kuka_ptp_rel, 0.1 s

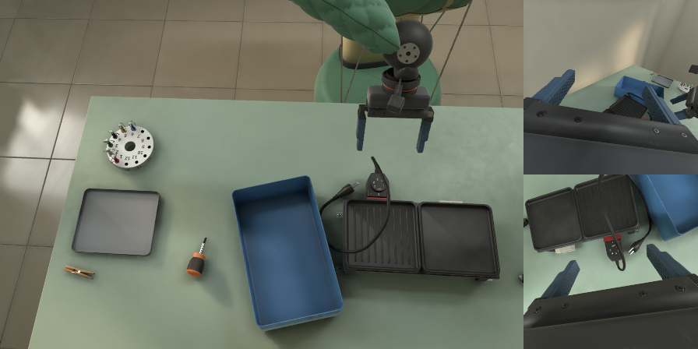R joints -30 131 37 130 -97 61 85, 672 -276 195, 50 -10 -86, -20 -98 0, 110. L joints 62 25 -36 110 -112 49 -3, 819 -45 362, 49 -87 -7, -87 -48 -13, 110. Torso joints 496. Camera 1086 -546 1063, -41 0 -91, 13 99 -5

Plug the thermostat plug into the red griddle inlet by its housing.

END
